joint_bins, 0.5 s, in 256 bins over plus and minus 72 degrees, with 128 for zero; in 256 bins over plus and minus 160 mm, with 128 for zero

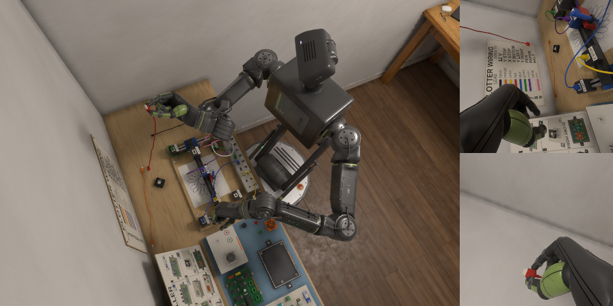R joints 78 -1 -35 90 -61 -96 133, 569 -175 634, 89 -22 39, -24 -97 0, 5, tips 17 32 125, 16 59 126, 7 45 65, -10 42 58, -22 41 53. L joints 72 45 -61 105 61 -58 -32, 586 144 230, 64 17 -75, -25 97 0, 8, tips 15 -30 125, 15 -64 125, 6 -43 74, -10 -40 66, -21 -39 59. Torso joints 457. Base. Camera 716 304 1424, -27 -27 -92, -77 64 3

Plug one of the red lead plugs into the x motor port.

147 124 109 98 142 122 151 0 128 133 126 129 123 126 128 128 127 128 129 127 128 129 127 128 128 128 128 128 128 128 22 128 128 128 128 128 128 128 128 128 128 128 128 128 128 128 127 128 128 128
